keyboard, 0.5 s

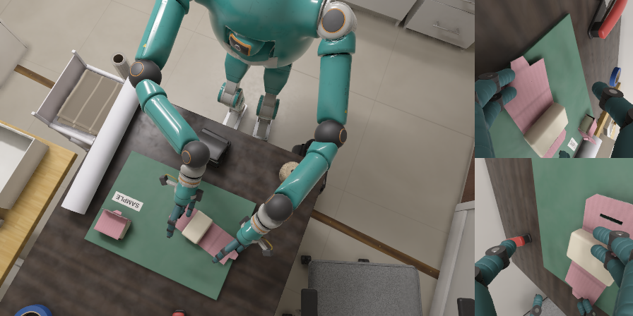R -163 977 82, -27 69 -67, 27 72 64, 88, tips 0 -53 145, 12 52 147, -12 52 147. L -17 1012 -3, -57 68 -47, -58 -73 -36, 89, tips 0 54 146, 12 -52 146, -12 -52 147. Base. Camera 1919, 1 96 27, 100 -1 0

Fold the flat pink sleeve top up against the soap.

R> a5 w7 q6 j1 x1 L> x1
